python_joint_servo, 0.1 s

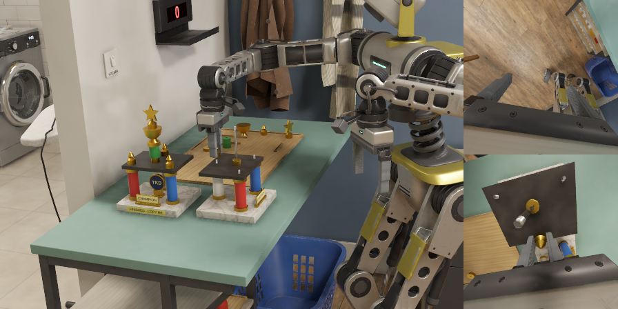R joints 86 25 -87 72 -94 90 -97, 538 -132 164, 0 0 -100, 59 81 0, 23. L joints 122 88 -111 128 97 -98 40, 308 351 229, 0 0 -100, 0 -100 0, 110. Torso joints 414. Base. Camera 937 1616 793, -23 -91 -34, -96 26 -5
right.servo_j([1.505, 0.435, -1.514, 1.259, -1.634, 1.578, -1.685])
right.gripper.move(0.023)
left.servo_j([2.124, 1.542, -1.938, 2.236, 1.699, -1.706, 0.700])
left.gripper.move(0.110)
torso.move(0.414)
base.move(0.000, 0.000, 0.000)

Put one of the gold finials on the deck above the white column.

right.servo_j([1.500, 0.435, -1.516, 1.258, -1.636, 1.573, -1.686])
right.gripper.move(0.000)
